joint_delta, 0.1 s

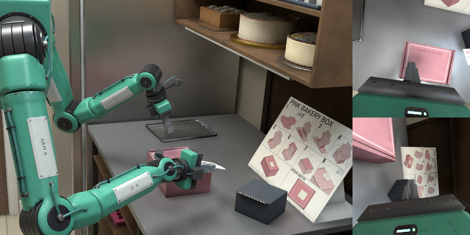R joints 7 28 -35 103 -3 -17 -59, 614 -116 134, 86 47 -21, 19 10 98, 0. L joints 16 10 -28 117 4 -108 36, 535 138 163, 38 5 -93, 12 -99 0, 0. Torso joints 835. Base. Camera 175 -1440 794, 22 91 -34, 97 -22 5

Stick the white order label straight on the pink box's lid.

R431406540539406438480501 L536464493443508473501500 B500500500
